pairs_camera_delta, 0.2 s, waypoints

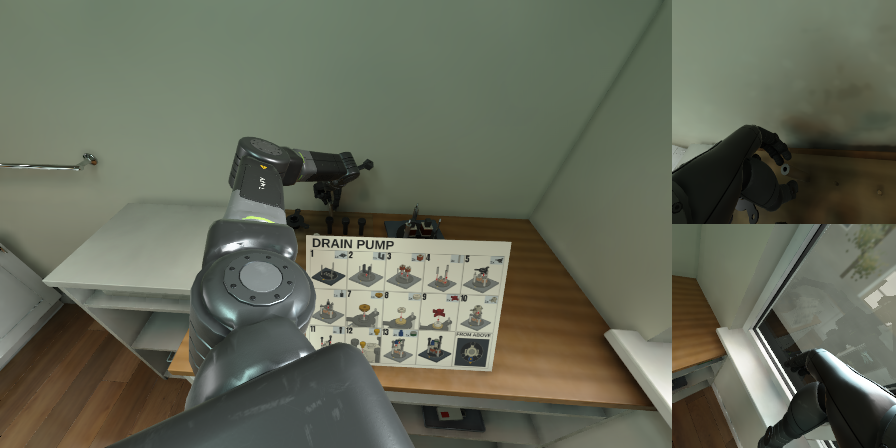R 499 192 50, 0 76 65, 91 -28 32, 96, tips 15 -12 123, 21 106 124, 4 106 125, -13 107 122, -28 104 102. L -17 -73 946, 0 76 65, 53 55 -64, 29, tips 15 -25 124, 23 -69 125, 6 -69 125, -10 -40 66, -21 -40 59. Base. Head 65 41. Camera 1486, 0 -76 -65

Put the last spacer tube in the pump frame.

R: position x=+0 y=+0 z=+0 rotation rx=+0.0 ry=+0.0 rz=-0.1 | L: position x=+0 y=+1 z=+2 rotation rx=+0.1 ry=-0.1 rz=+0.0 thumb thumb_x=+0 thumb_y=+0 thumb_z=+0 index index_x=+0 index_y=+0 index_z=+0 middle middle_x=+0 middle_y=-1 middle_z=+0 ring ring_x=+0 ring_y=+0 ring_z=+0 little little_x=+0 little_y=+0 little_z=-1 | base forward=+0 left=+0 turn_left=+0.0
